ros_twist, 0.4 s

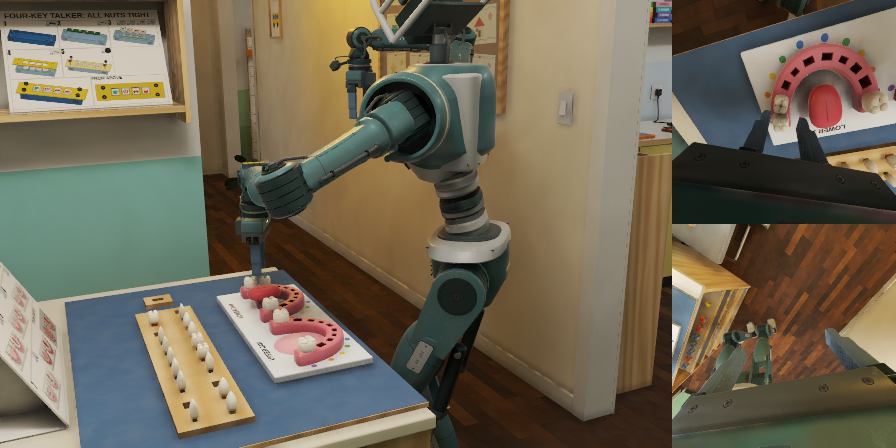R 335 -345 1165, 0 0 -100, 0 -100 0, 110. L 379 247 878, 1 -1 -100, -29 96 -1, 37. Base. Camera -327 1579 1371, 35 -90 -26, -93 -36 -2

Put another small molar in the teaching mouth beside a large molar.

right_twist: {linear: {x: 0.000, y: 0.000, z: 0.000}, angular: {x: 0.00, y: 0.00, z: 0.00}}
right_gripper: {position: 0.110}
left_twist: {linear: {x: 0.152, y: 0.218, z: 0.004}, angular: {x: 0.00, y: 0.00, z: -1.16}}
left_gripper: {position: 0.037}
cmd_vel: {linear: {x: 0.000, y: 0.000}, angular: {z: 0.000}}
